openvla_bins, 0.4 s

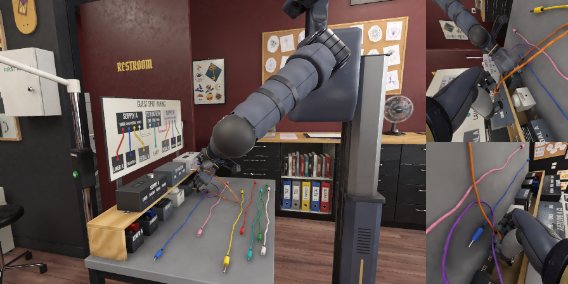R -76 240 1143, -55 72 43, -28 32 -90, 3, tips 17 34 106, 18 58 109, 7 45 63, -10 43 56, -22 42 51. L -63 125 973, -67 65 36, -26 24 -93, 3, tips 17 -34 106, 18 -59 108, 6 -45 62, -10 -43 56, -22 -41 51. Base. Camera 435, -3 -99 -16

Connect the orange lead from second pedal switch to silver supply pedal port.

128 128 128 130 129 128 0 128 128 128 128 128 128 128 128 128 128 128 128 128 128 128 128 128 128 128 128 128 0 128 128 128 128 128 128 128 128 128 128 128 128 128 128 128 128 128 128
